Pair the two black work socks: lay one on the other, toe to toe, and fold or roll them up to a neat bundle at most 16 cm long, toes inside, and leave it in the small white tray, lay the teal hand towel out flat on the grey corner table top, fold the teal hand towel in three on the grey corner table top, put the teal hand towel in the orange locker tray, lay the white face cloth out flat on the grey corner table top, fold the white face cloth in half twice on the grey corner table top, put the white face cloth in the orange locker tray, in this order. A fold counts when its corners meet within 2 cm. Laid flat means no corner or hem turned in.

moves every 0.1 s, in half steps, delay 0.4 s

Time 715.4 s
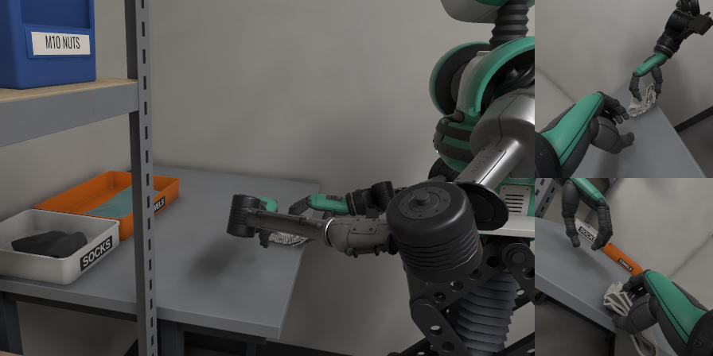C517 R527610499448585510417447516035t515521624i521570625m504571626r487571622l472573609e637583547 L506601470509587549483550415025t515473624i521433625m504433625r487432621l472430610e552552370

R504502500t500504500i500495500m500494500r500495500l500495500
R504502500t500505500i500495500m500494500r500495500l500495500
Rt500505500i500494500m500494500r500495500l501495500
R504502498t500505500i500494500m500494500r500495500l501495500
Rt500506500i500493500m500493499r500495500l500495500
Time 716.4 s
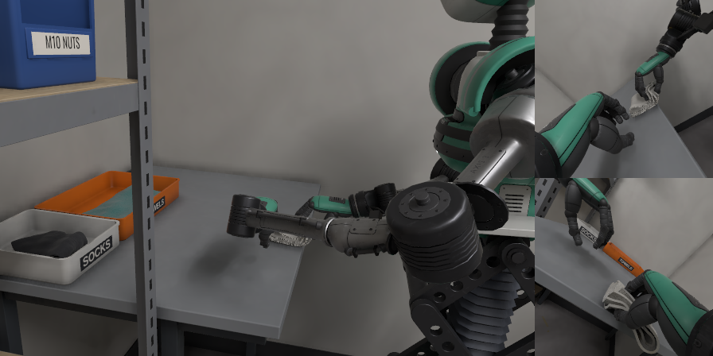C517 R529611499448585510417447516012t515530625i521557627m504556627r487555622l473557609e638583547 L506601470509587549483550415025t515473624i521433625m504433625r487432621l472430610e552552370

Rt502523494i499488496r501498499
hold
hold
Rt502522493i498488495m501491495
hold
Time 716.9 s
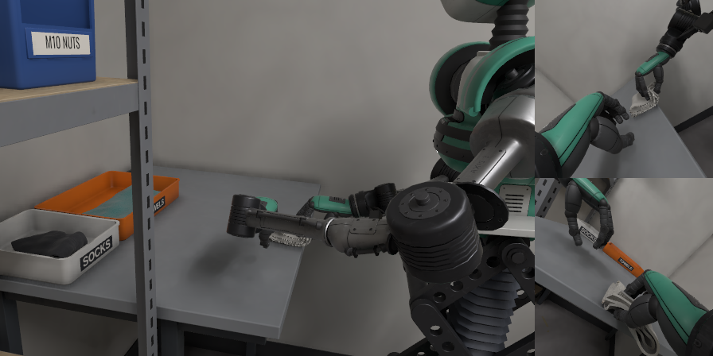C517 R529611499448585510417447516009t515530626i522554627m504553627r487549623l472549609e638583547 L506601470509587549483550415025t515473624i521433625m504433625r487432621l472430610e552552370

Rm500491496
Rm500491496
R498496502
R496482502 L502494496496496500500
R492466504 L504488492492492500500
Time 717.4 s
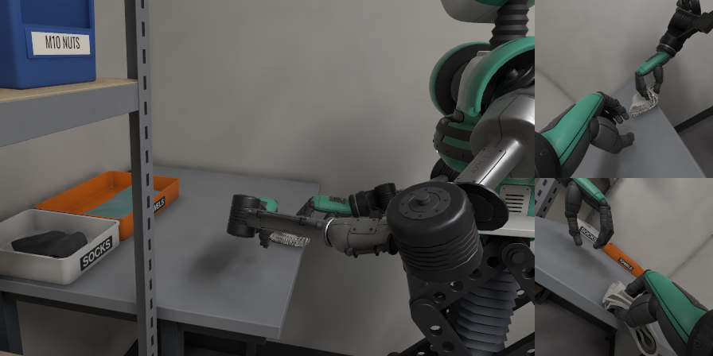C517 R529611499448585510417447516008t515531625i520554627m504554627r487549622l472549609e638583547 L506601470509586549483550415025t515473624i521433625m504433625r487432621l472430610e552552370

R490454504 L507482488490488500500
R488450503 L509482488492486500500
R484448507e478502507 L507480486492484502500
R475446511e470500509 L507480486492484502500
R469444517 L507478486492482500500
R465442518 L507476486492480500500
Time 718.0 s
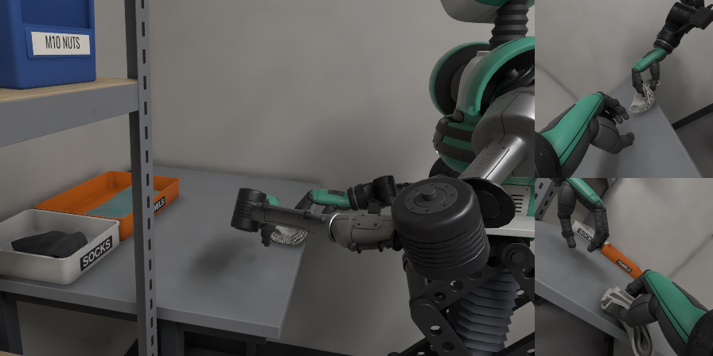C517 R527604499448585510417447516007t515532625i520554627m503554628r487549622l472549609e636583547 L507599468506589545489546412025t515473624i521433625m504433625r487432621l472430610e554548365

R465444518 L507476484490478500500
R465444518 L507476484490478500500
R463444520 L507478486492478500500
R461446520498500500500 L507478488492478500500
R457448522e448494506 L505478488494476500500
